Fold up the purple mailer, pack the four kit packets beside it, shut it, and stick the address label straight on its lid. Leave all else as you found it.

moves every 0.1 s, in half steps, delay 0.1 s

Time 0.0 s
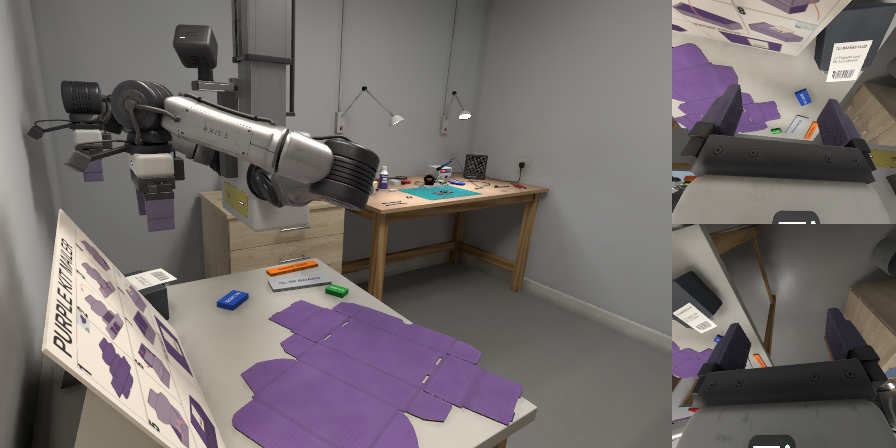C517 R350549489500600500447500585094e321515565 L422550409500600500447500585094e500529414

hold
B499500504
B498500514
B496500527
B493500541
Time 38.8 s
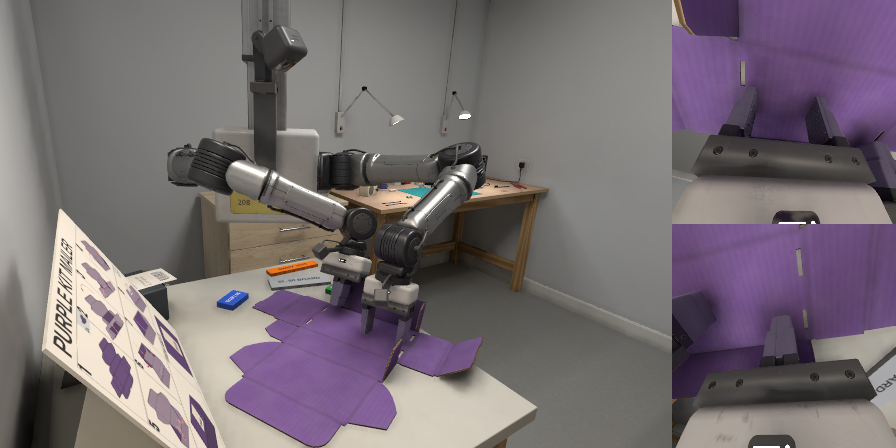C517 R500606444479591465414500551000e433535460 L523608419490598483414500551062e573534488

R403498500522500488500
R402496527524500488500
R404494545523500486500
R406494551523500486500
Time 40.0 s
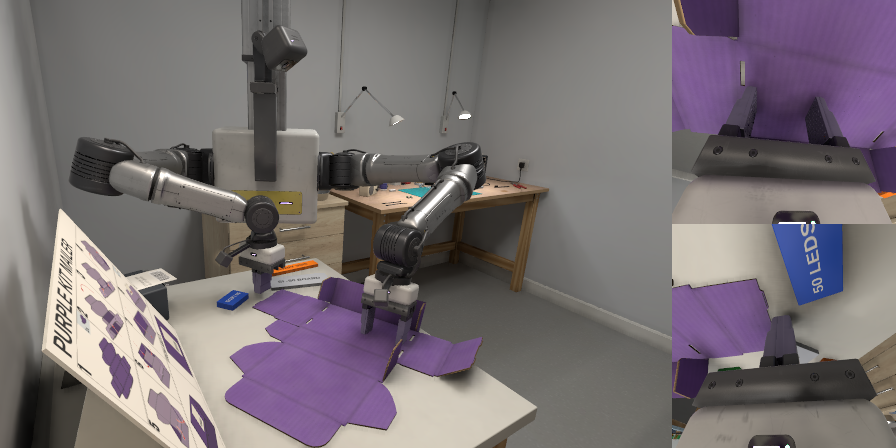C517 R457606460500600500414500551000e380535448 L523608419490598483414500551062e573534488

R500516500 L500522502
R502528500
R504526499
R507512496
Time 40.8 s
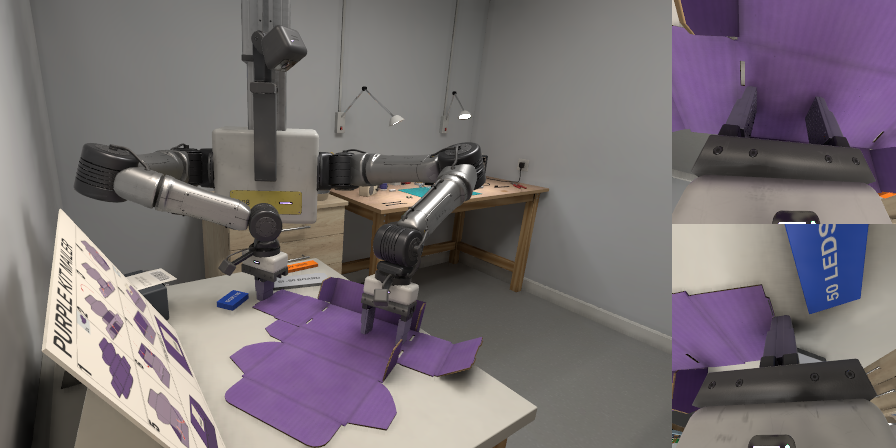C517 R459610459499600501414499551000e382538448 L523608419490598482414500551062e573534488

R507480496
R509474496
R513470495
R516468492
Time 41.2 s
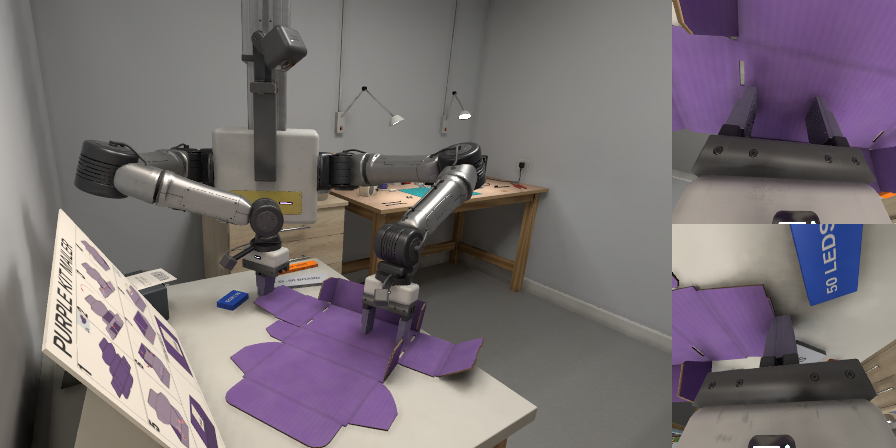C517 R460606458499600501414499551000e382536448 L523608419490598482414500551062e574534488

R522468488
R527472485
R534478481
R540484477
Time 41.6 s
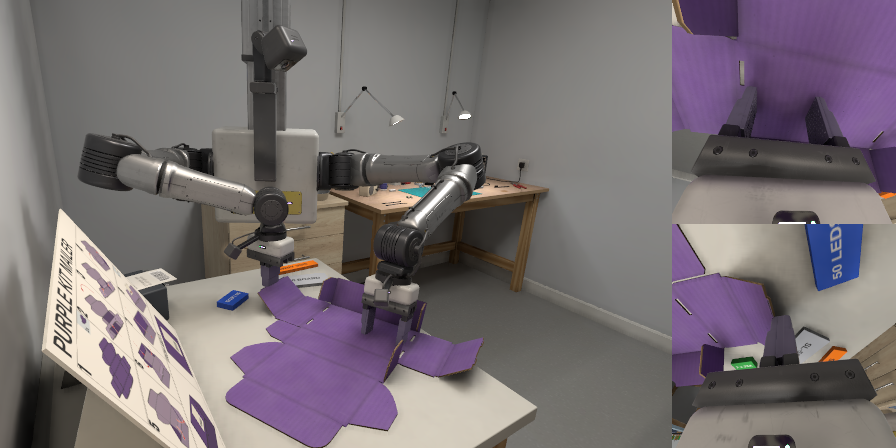C517 R464599456499600501414499551000e385532449 L523608419490598482414500551062e574534488

R547492473e544496501
R544494470
R509476465
R472466454
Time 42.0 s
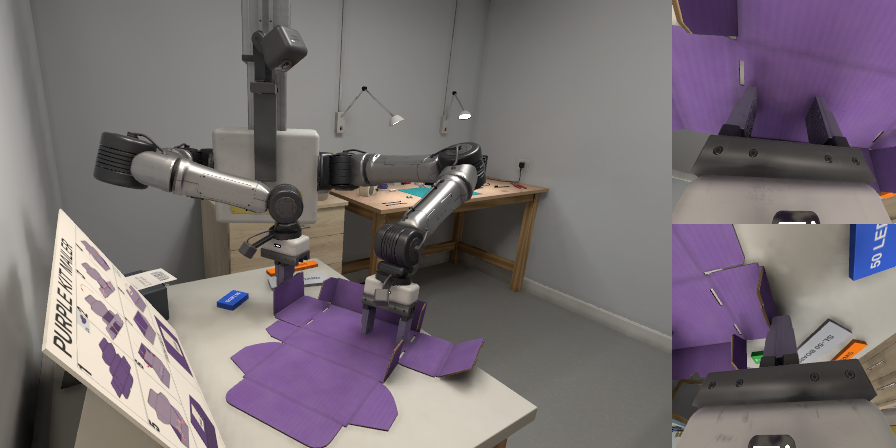C517 R471596450500600501414500551000e391532449 L523608419490598482414500551061e573534488

R456480433
R461510421
R476542432
R488562454
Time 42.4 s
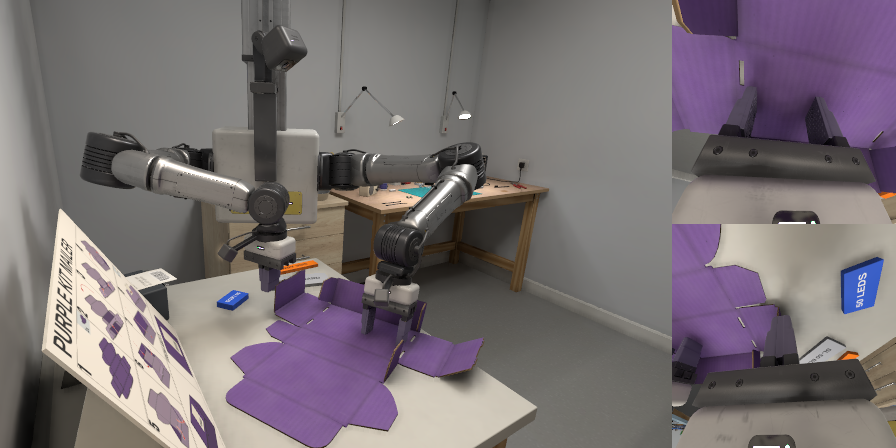C517 R464596435500600501414500551000e385534448 L523608419490598482414500551061e574534488

R496568476
R500558492
R500534500
hold
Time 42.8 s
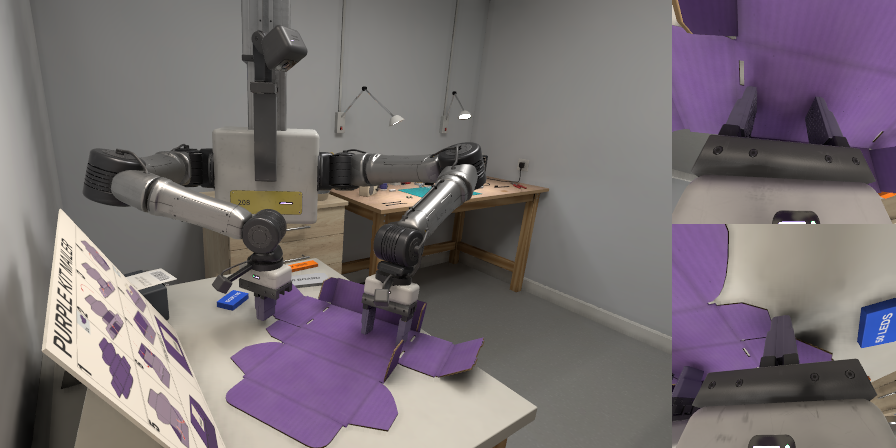C517 R464608431500600500414500551000e386541447 L523608419490598482414500551061e573534488

hold
hold
R500510502
R502516500
R505516497
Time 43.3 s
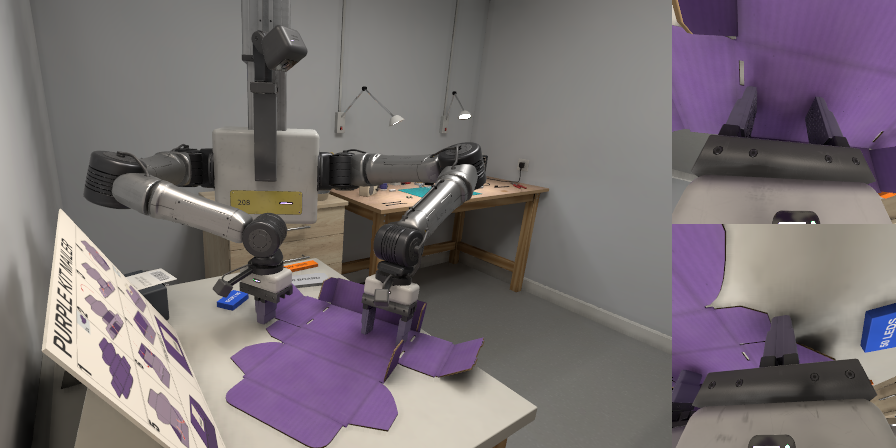C517 R464609431500600500414500551000e387542447 L523608419490598482414500551061e573534488

R509508496
R509504496
R509500496
R509496496
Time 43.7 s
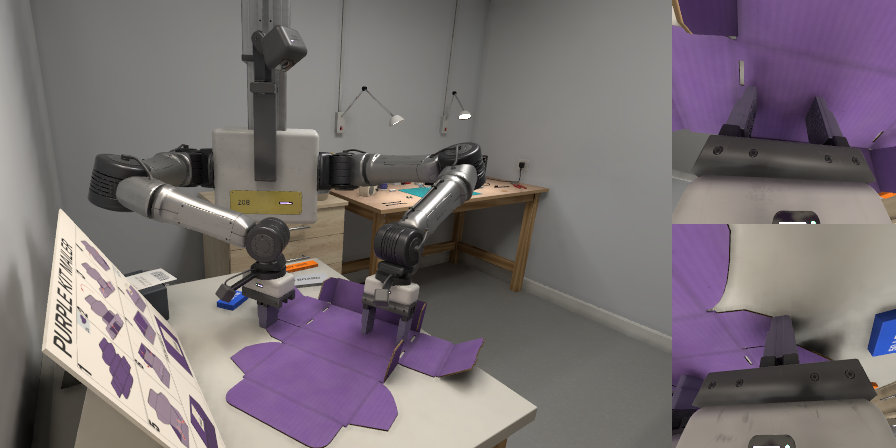C517 R465610430499600501414499551000e389543447 L523608419490598482414500551061e574534488

R508492498
R508482500
R512476499
R515474496
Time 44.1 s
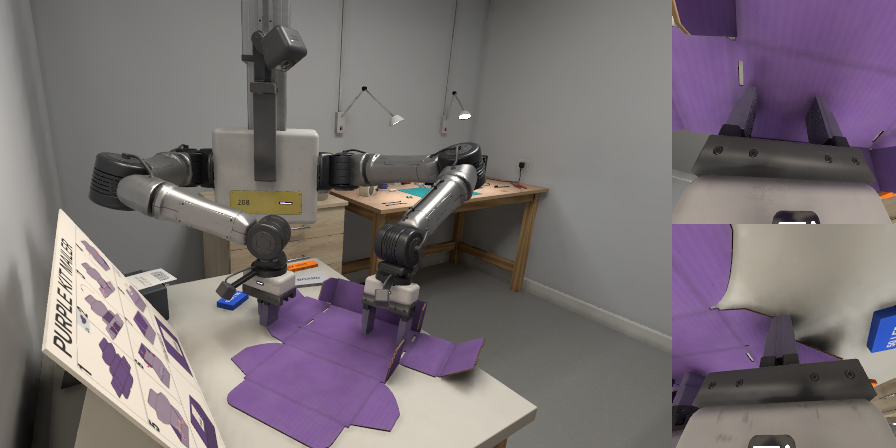C517 R466607429499600501414499551000e389541447 L523608419490598482414500551061e574534488

R519472493
R526472489
R532476488
R537484484
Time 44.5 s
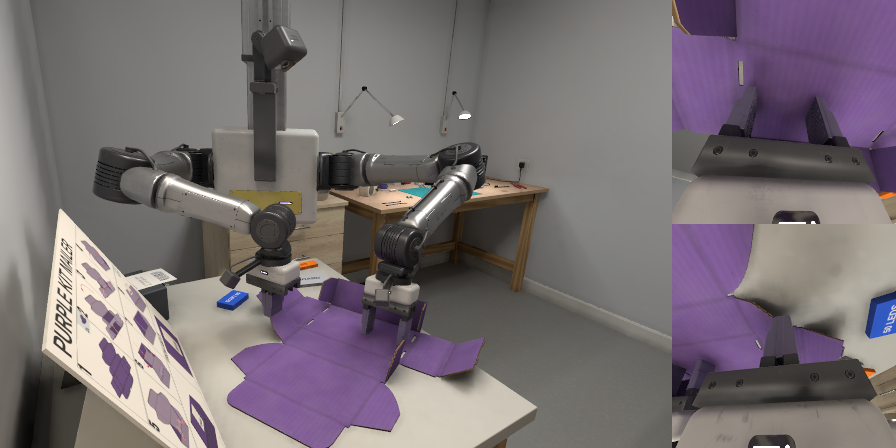C517 R469601428499600500414499551000e392538448 L523608419490598482414500550061e574534488

R541492481
R541500481e547500505
R536500480e545502505
R536510480
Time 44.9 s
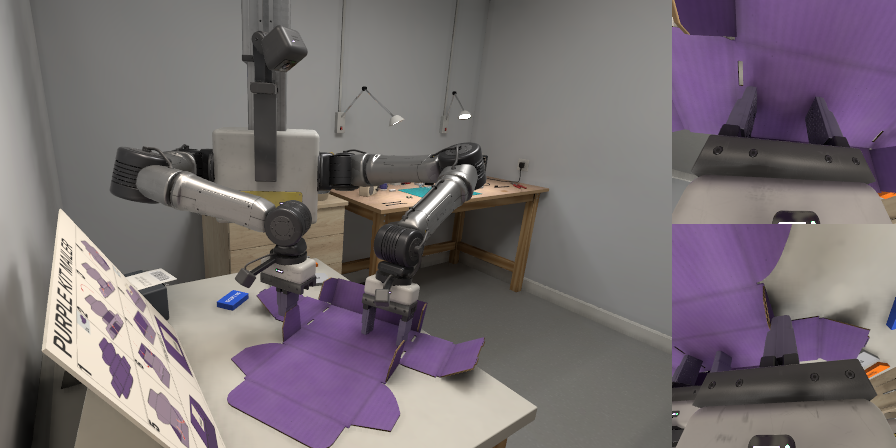C517 R477600424500600500414500551000e399539448 L523608419490598482414500551061e574534488

R534518481
R527528485
R520530489
R511530495
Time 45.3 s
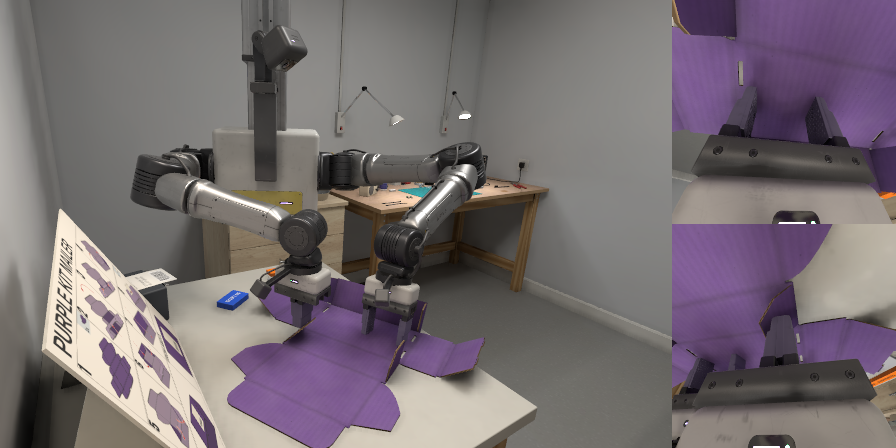C517 R484604419500600500414500551000e409543450 L523608419490598482414500551061e573534488

R506524499
R502516500
R499504502502500500500
R493482504513500493500
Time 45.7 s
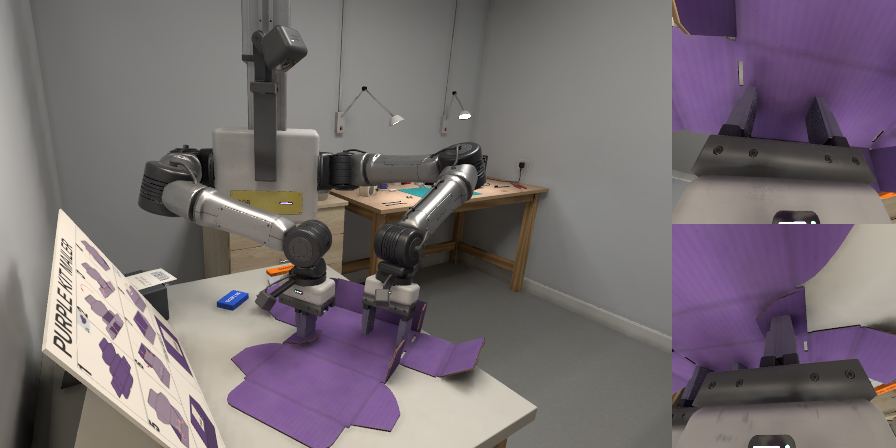C517 R485607419500600500414500551000e411545450 L523608419490598482414500551061e574534488

R489462505523500486534
R484452502530500482500
R485452500532500481500
R483454496532500481500
